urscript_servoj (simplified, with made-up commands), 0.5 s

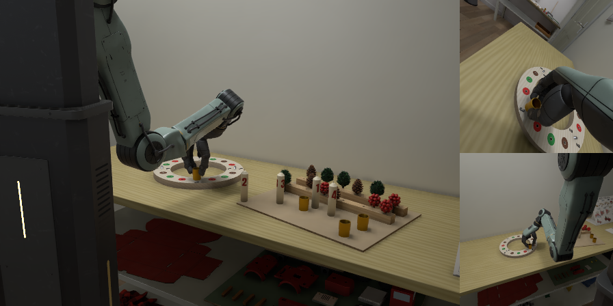R joints 25 12 97 39 -104 -76, 532 -77 60, 0 0 -100, 46 89 0, 20, tips 20 35 148, 31 75 149, 8 74 149, -14 52 67. Torso joints 647. Base. Camera -813 -559 506, 93 26 -26, 27 -96 1
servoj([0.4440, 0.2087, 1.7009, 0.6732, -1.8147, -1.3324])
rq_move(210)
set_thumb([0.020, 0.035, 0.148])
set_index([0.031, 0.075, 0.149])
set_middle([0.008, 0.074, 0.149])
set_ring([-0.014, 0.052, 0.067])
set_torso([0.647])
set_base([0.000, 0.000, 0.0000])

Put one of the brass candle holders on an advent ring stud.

servoj([0.3766, 0.0005, 1.9588, 0.4083, -1.4551, -0.6561])
rq_move(242)
set_thumb([0.021, 0.048, 0.145])
set_index([0.030, 0.068, 0.147])
set_middle([0.008, 0.068, 0.147])
set_ring([-0.014, 0.051, 0.068])
set_base([0.000, 0.000, -0.0002])
